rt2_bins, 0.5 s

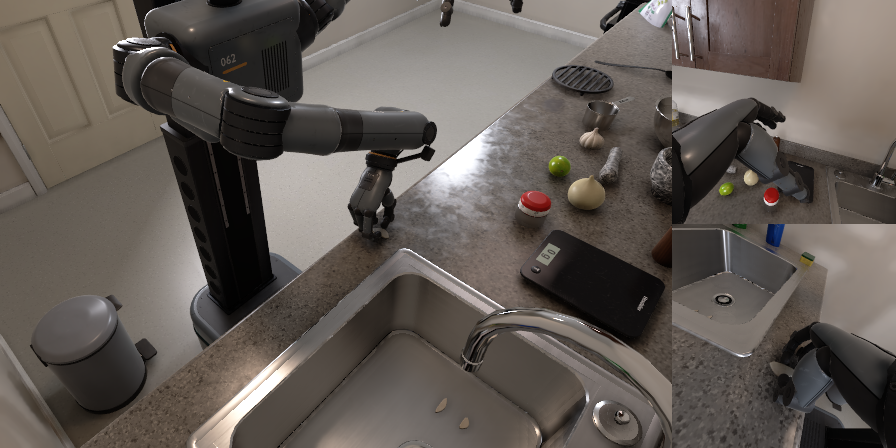R 465 10 920, 26 5 -97, 0 -100 -6, 7, tips 17 29 107, 25 61 109, 6 44 70, -13 41 62. L 485 213 1328, 65 -48 -59, -74 -57 -35, 96, tips 17 13 122, 29 -106 123, 6 -107 125, -18 -107 121. Camera 859 -559 1610, -48 53 -70, 74 68 0

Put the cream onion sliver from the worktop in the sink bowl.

0 127 128 152 128 128 128 246 128 128 128 128 128 128 128 128 127 128 129 127 128 128 128 128 128 128 0 128 128 128 128 128 128 128 128 128 128 128 128
